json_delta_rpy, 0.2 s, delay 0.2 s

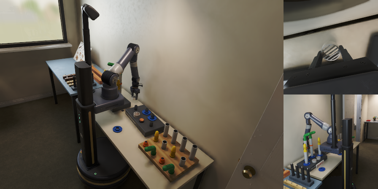R 425 119 60, -1 -1 -100, 8 -100 1, 57. Base. Camera -613 -1268 1085, 55 67 -49, 80 -60 8

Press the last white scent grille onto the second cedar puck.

{"arm": {"position": {"x": -7.6, "y": -41.4, "z": 15.1}, "rotation": {"roll": 0.2, "pitch": -0.1, "yaw": 5.3}, "grip": 0.40}}
